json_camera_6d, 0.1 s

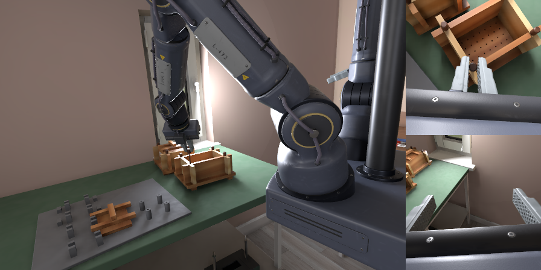R 546 -238 926, -72 27 64, 56 -31 76, 110. L -51 45 779, 17 64 75, 98 -4 -20, 11. Base. Camera 376, -8 -97 -24
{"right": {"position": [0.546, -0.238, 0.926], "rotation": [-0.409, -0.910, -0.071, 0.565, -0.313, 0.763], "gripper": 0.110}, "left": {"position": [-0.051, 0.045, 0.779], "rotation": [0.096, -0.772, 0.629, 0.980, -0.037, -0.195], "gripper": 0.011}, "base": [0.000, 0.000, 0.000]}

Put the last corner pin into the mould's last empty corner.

{"right": {"position": [0.546, -0.238, 0.926], "rotation": [-0.409, -0.910, -0.071, 0.565, -0.314, 0.763], "gripper": 0.110}, "left": {"position": [-0.050, 0.057, 0.781], "rotation": [0.093, -0.768, 0.634, 0.979, -0.044, -0.197], "gripper": 0.000}, "base": [0.000, 0.000, 0.000]}
